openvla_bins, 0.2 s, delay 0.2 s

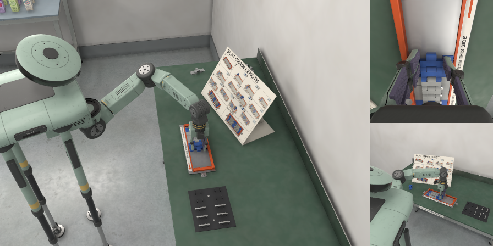R 65 110 1866, 0 69 73, -99 11 -9, 42. Base. Camera 2349, -1 -68 -73

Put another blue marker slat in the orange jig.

128 128 128 129 128 128 121 128 128 128
